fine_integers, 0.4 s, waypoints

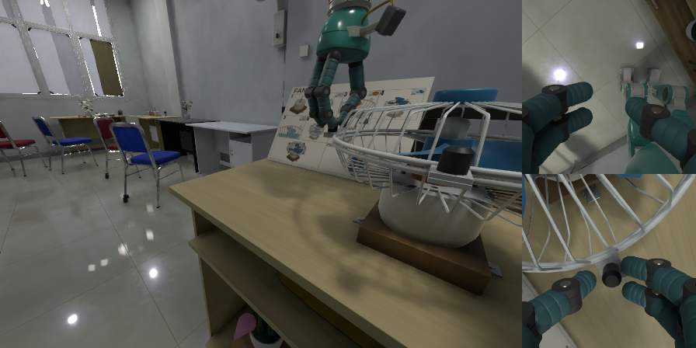R 510 -181 177, 0 0 -100, -32 95 0, 19, tips 0 -19 145, 12 17 146, -12 18 147. L 351 254 294, 0 0 -100, 1 -100 0, 25, tips 0 22 145, 12 -21 146, -12 -21 146. Base. Camera 188 -11 197, 93 -11 -34, -12 -99 0
50975,-18128,17710,5025,-30961,67,1946,0,-1896,14544,1151,1732,14607,-1152,1788,14657,35071,25400,29444,-31403,-102,52,2541,0,2180,14522,1152,-2070,14608,-1151,-2072,14611,0,0,0

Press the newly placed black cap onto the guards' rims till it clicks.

50486,-16700,19136,5020,-30963,55,1937,0,-1887,14548,1152,1702,14589,-1151,1837,14665,35069,25404,29440,-31403,-103,53,2553,0,2111,14579,1151,-2079,14603,-1152,-2081,14605,2,-2,-4
